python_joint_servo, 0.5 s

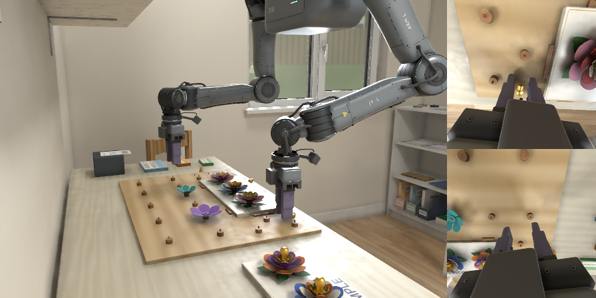R joints -7 -2 5 99 -37 -93 22, 381 -219 91, 0 0 -100, 17 -99 0, 38. L joints -35 13 -10 111 -17 -73 25, 195 216 30, 0 0 -100, -13 -99 0, 26. Torso joints 715. Base. Camera 657 1015 381, -34 -92 -20, -94 35 -1
right.servo_j([-0.115, -0.037, 0.084, 1.723, -0.642, -1.616, 0.381])
right.gripper.move(0.038)
left.servo_j([-0.609, 0.227, -0.170, 1.931, -0.305, -1.282, 0.431])
left.gripper.move(0.026)
torso.move(0.715)
base.move(0.000, 0.000, 0.000)

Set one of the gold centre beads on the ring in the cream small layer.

left.servo_j([-0.605, 0.231, -0.176, 1.921, -0.299, -1.273, 0.433])
left.gripper.move(0.000)
